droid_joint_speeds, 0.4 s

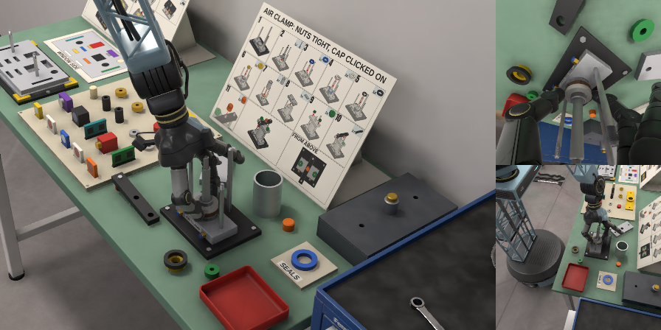R joints 39 40 32 125 -85 33 31, 622 -189 66, 18 -28 -94, 84 54 0, 45, tips 0 -36 176, 30 124 158, 0 33 178, -30 125 157. Torso joints 569. Base. Camera -7 -1116 981, 50 63 -60, 80 -60 4

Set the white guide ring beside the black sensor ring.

[0.02, -0.04, 0.02, 0.01, 0.06, 0.00, -0.06, 0.81, 0.000, 0.011, -0.003, 0.000, -0.026, 0.021, 0.000, -0.014, -0.004, 0.000, -0.026, 0.020, 0.000, 0.000, 0.000, 0.000]
